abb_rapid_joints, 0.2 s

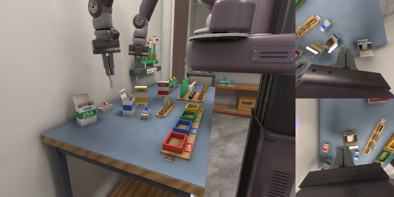R joints -16 22 27 105 1 22 -100, 422 -85 1043, 9 3 -100, -90 -42 -9, 6. L joints -9 29 18 100 8 35 -38, 442 111 1054, -4 -7 -100, 65 76 -8, 6. Torso joints 842. Base. Camera 56 610 1121, 39 -88 -28, -91 -41 0
T_ROB_R: MoveAbsJ [-15.9,21.8,26.7,104.6,1.1,21.6,-99.9], vmax, fine, tool0;
T_ROB_R: g_MoveTo 6.5;
T_ROB_L: MoveAbsJ [-8.9,29.4,17.8,100.0,7.9,34.5,-38.1], vmax, fine, tool0;
T_ROB_L: g_MoveTo 6.5;
Set_torso [842.0];
Set_base [0.0,0.0,0.0];

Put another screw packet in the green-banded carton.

T_ROB_R: MoveAbsJ [-15.9,21.7,26.8,104.7,1.0,21.6,-99.9], vmax, fine, tool0;
T_ROB_R: g_MoveTo 7.0;
T_ROB_L: MoveAbsJ [-3.4,36.8,14.7,90.8,7.2,39.8,-29.8], vmax, fine, tool0;
T_ROB_L: g_MoveTo 7.0;
Set_base [0.1,0.0,0.0];
